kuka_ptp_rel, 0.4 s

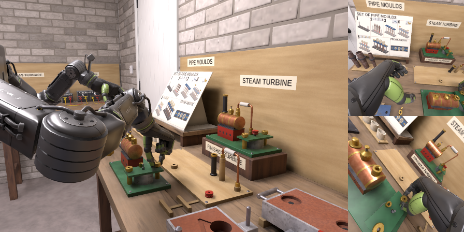R joints 61 43 -70 110 46 -68 43, 505 -119 916, 0 0 -100, 92 38 0, 8, tips 15 30 124, 16 61 126, 6 45 63, -10 42 56, -22 42 51. L joints 30 54 -17 134 49 -79 84, 457 189 1058, 23 -60 -77, -93 -36 0, 62, tips 15 -8 124, 21 -85 125, 4 -86 126, -13 -86 122, -28 -88 109. Torso joints 440. Camera 252 -819 1196, 40 90 -18, 91 -41 -1

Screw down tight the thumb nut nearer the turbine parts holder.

R: PTP_REL {A1 0.01, A2 -0.02, A3 -0.01, A4 -0.06, A5 0.02, A6 0.02, A7 -0.03}
R: GRIP(12.4)
R: SET_thumb({thumb_x -9.6, thumb_y -8.2, thumb_z 1.5})
R: SET_index({index_x 7.7, index_y 9.0, index_z 2.0})
R: SET_middle({middle_x 0.0, middle_y -0.6, middle_z 2.6})
R: SET_ring({ring_x 0.5, ring_y -0.7, ring_z 3.3})
R: SET_little({little_x 0.6, little_y -1.2, little_z 3.8})
L: PTP_REL {A1 0.02, A2 -0.02, A3 -0.02, A4 -0.05, A5 0.00, A6 0.01, A7 -0.03}
